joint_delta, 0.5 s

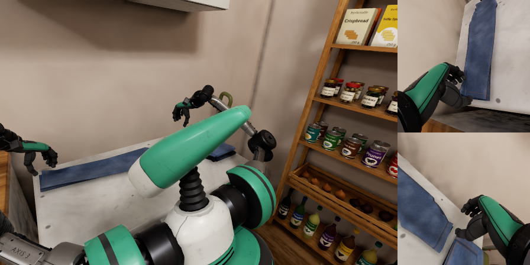R joints 129 67 -70 102 -97 81 -155, 602 -289 1032, 17 1 -98, 97 17 17, 46, tips 14 16 124, 21 77 126, 4 78 126, -12 78 122, -27 80 109. L joints 125 43 -86 52 119 -84 -52, 688 281 925, 0 0 -100, -44 90 0, 45, tips 15 -17 124, 21 -77 125, 4 -78 125, -13 -78 122, -27 -80 109. Torso joints 82. Base. Camera -138 250 1420, 67 -60 -44, -64 -76 8

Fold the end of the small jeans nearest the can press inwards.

R500500500500500500500501t500500500i500500500m500500500r500500500l500500500 L464432523372521413316501t500500500i500500500m500500501r500500500l500500500 B500500500
